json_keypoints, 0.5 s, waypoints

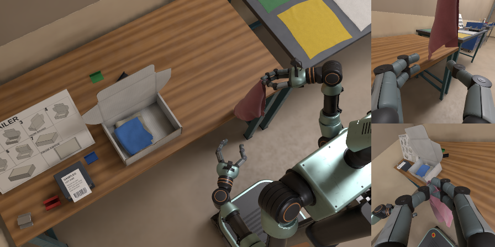R 454 -65 1143, 55 70 -45, 63 -70 -32, 0, tips 0 -4 146, 12 4 148, -12 3 146. L 359 113 915, 66 -74 -9, -75 -66 0, 50, tips 0 34 145, 12 -33 146, -12 -33 147. Base. Camera 76 652 2476, 28 -25 -93, -56 -83 6
{"right": {"points": [387.9, -148.7, 1197.3, 448.0, -57.5, 1146.7, 460.7, -71.6, 1140.3], "thumb": [0.0, -3.9, 145.8], "index": [11.5, 4.2, 147.9], "middle": [-11.5, 2.6, 146.2]}, "left": {"points": [279.5, 202.7, 925.6, 332.8, 90.2, 914.7, 385.0, 136.6, 914.7], "thumb": [0.0, 34.1, 145.3], "index": [11.5, -32.8, 146.3], "middle": [-11.5, -32.8, 146.5]}, "base": [0.0, 0.0, 0.000]}

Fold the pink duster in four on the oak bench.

{"right": {"points": [391.0, -146.7, 1197.2, 448.1, -52.8, 1148.0, 459.5, -66.8, 1138.6], "thumb": [0.0, 7.2, 140.9], "index": [11.5, -7.4, 142.6], "middle": [-11.5, -3.5, 143.4]}, "left": {"points": [279.2, 202.6, 925.6, 332.6, 90.1, 914.8, 384.8, 136.6, 914.8], "thumb": [0.0, 33.4, 145.2], "index": [11.5, -32.1, 146.2], "middle": [-11.5, -32.2, 146.5]}, "base": [0.2, 0.1, 0.000]}
